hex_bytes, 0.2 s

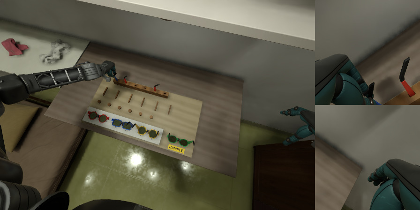R 477 481 99, 0 100 0, 30 0 96, 96, tips 15 -12 123, 21 106 124, 4 106 125, -13 107 122. L -276 702 481, -1 100 9, -28 9 -96, 0, tips 15 -37 125, 17 -52 126, 7 -44 68, -10 -40 60. Base. Head 17 69. Camera 822, 0 93 36, 100 0 0

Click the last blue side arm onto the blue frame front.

8008008008008008000008008008008008008008008008008008008007FB7EA6F4800800800FF98008008008008008008008007F38007F97F4800800800800800
